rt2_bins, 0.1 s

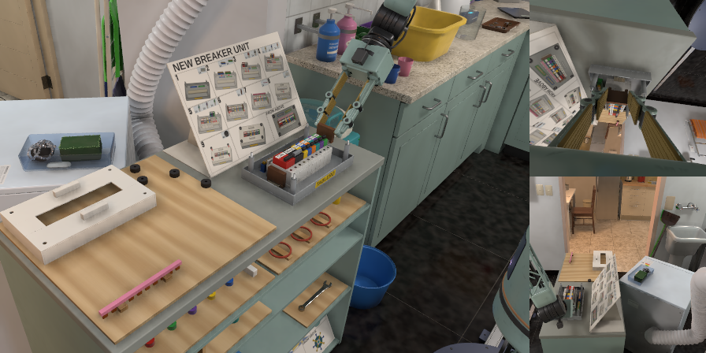R 680 21 929, 0 71 -71, -100 0 0, 50. Base. Camera 84 1038 1511, 52 -65 -55, -75 -65 6

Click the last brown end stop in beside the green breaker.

0 128 130 120 128 128 128 197 128 128 128
